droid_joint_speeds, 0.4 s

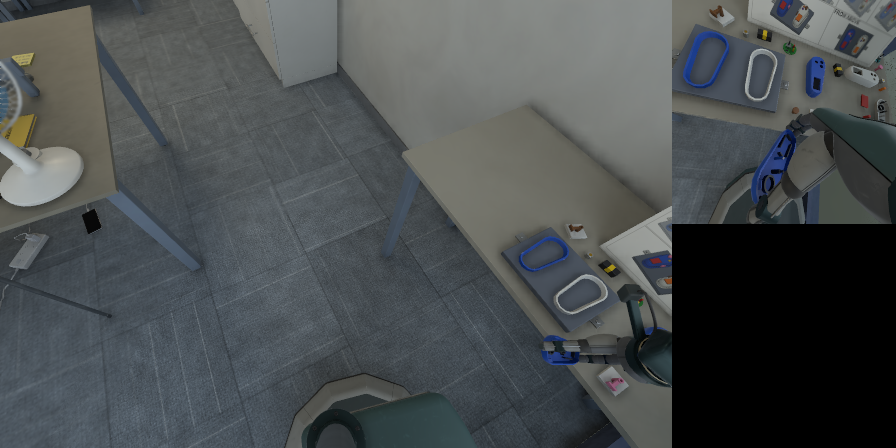R joints -28 11 126 35 46, 384 212 82, -48 23 -85, 83 -20 -52, 96, tips 16 -20 119, 21 111 121, 4 111 122. Torso joints 491. Base. Head 77 60. Camera -46 238 675, 11 48 -87, 98 -22 0

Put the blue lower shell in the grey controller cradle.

[-0.64, 0.09, -0.11, 0.52, 1.10, 0.00, 0.000, 0.000, 0.000, 0.000, 0.000, 0.000, 0.000, 0.000, 0.000, 0.000, 0.000, 0.000, 0.000, 0.00, 0.00]
